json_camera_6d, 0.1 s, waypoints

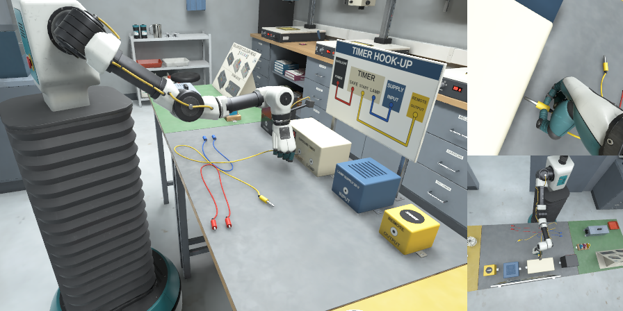R 188 2 1165, 2 56 83, 16 82 -56, 3, tips 18 32 106, 19 54 108, 6 45 62, -10 43 55, -22 42 50. Base. Camera 567, 1 -89 -46
{"arm": {"position": [0.188, 0.002, 1.165], "rotation": [0.988, -0.140, 0.073, 0.156, 0.817, -0.555], "gripper": 0.003, "thumb": [0.018, 0.032, 0.106], "index": [0.019, 0.054, 0.108], "middle": [0.006, 0.045, 0.062], "ring": [-0.010, 0.043, 0.055], "little": [-0.022, 0.042, 0.050]}, "base": [0.000, 0.000, 0.000]}

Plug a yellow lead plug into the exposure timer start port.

{"arm": {"position": [0.188, 0.002, 1.166], "rotation": [0.987, -0.147, 0.065, 0.158, 0.817, -0.555], "gripper": 0.000, "thumb": [0.017, 0.035, 0.103], "index": [0.020, 0.045, 0.102], "middle": [0.006, 0.045, 0.062], "ring": [-0.010, 0.043, 0.056], "little": [-0.021, 0.041, 0.051]}, "base": [0.000, 0.000, 0.000]}
